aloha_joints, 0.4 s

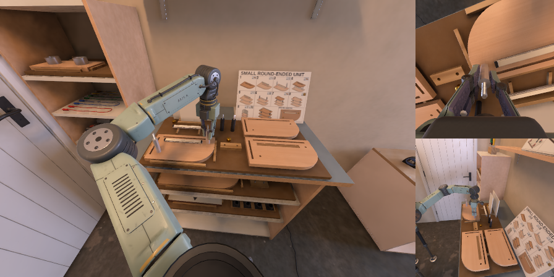R joints -54 103 76 93 -104 -103 156, 742 51 98, 0 0 -100, 31 95 0, 20. Torso joints 598. Base. Head 5 40. Camera 241 8 487, 76 7 -64, 9 -100 0
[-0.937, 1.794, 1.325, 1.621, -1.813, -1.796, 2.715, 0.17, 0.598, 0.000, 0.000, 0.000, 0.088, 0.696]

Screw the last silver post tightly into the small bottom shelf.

[-0.935, 1.787, 1.320, 1.621, -1.807, -1.801, 2.835, 0.00, 0.598, 0.000, 0.000, 0.000, 0.087, 0.696]
